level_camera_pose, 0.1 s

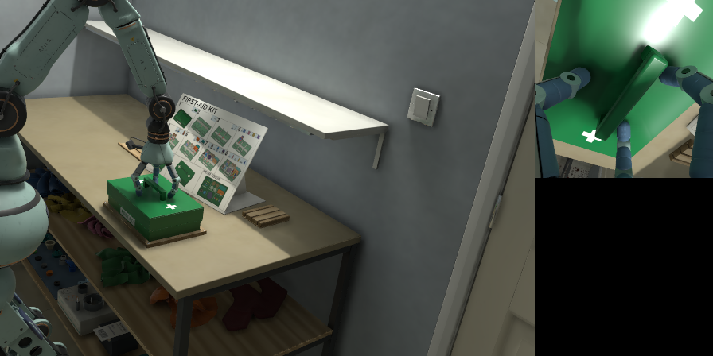R -233 681 1485, 0 100 0, 78 0 63, 82, tips 0 -48 146, 43 24 145, -43 24 145. Base. Camera 779, 5 38 93, 99 -14 0
R442670621500600500578500563082t500500500i500500500m500500500 B500500500

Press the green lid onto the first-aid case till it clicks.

R442674621500600500578500563081t500496501i499501502m501500503
